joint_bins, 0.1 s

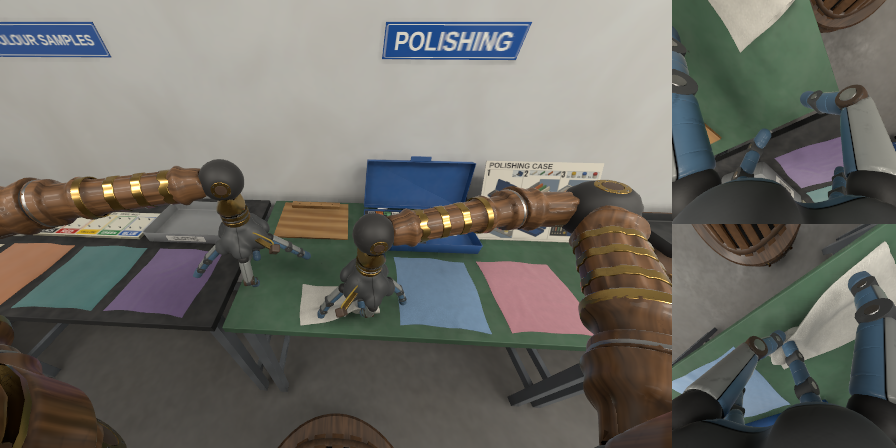R joints 36 93 -96 136 88 -84 89, 437 -58 905, 0 -1 -100, 98 20 0, 0, tips 0 -10 182, 116 0 177, 1 8 183, -116 0 177. L joints 63 96 -86 133 97 -89 85, 503 246 978, 0 0 -100, -97 -25 0, 70, tips 0 45 179, 146 0 158, 0 -44 179, -146 0 158. Torso joints 238. Base. Camera 120 5 1491, 75 3 -66, 4 -100 0

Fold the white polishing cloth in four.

128 127 126 130 125 128 130 0 128 128 128 128 128 128 128 128 128 128 128 128 128 128 128 128 128 128 128 91 128 128 128 128 128 128 128 128 128 128 128 128 128 128 128 128
